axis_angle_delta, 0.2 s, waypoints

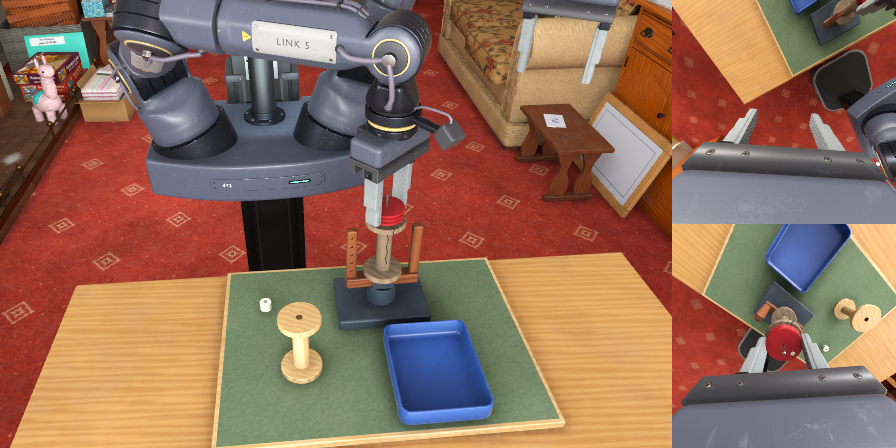R 473 166 201, 0 0 -100, 66 -75 0, 48. L 390 409 357, 0 0 -100, -57 -82 0, 76. Base. Camera 1091 20 642, -80 10 -60, 12 99 0

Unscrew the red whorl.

right position: 0.0 0.0 0.0; rotation: 0.03 0.00 1.00 14.5; gripper: 3.9
base: 0.0 0.0 0.0
